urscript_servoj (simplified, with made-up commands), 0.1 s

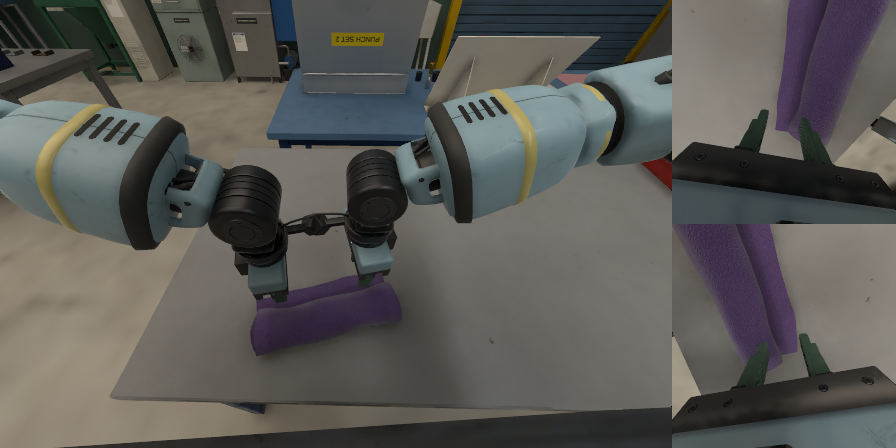R joints 140 20 -116 112 97 -65 -12, 443 -63 80, 7 0 -100, 99 15 7, 43. L joints 141 24 -117 120 95 -66 8, 421 87 80, 8 1 -100, -99 -13 -8, 43. Torso joints 376. Base. Head -3 48. Camera 204 -4 476, 67 -3 -74, -5 -100 0
right: servoj([2.4419, 0.3542, -2.0331, 1.9629, 1.7016, -1.1409, -0.2044])
right: rq_move(155)
left: servoj([2.4597, 0.4241, -2.0442, 2.0857, 1.6497, -1.1527, 0.1417])
left: rq_move(156)
set_torso([0.376])
set_base([0.000, 0.000, 0.0000])
set_head([-0.0521, 0.8396])

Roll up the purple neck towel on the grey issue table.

right: servoj([2.4750, 0.3735, -2.0429, 2.0703, 1.6250, -1.1212, -0.0957])
left: servoj([2.4890, 0.4160, -2.0490, 2.1688, 1.5938, -1.1497, 0.2463])
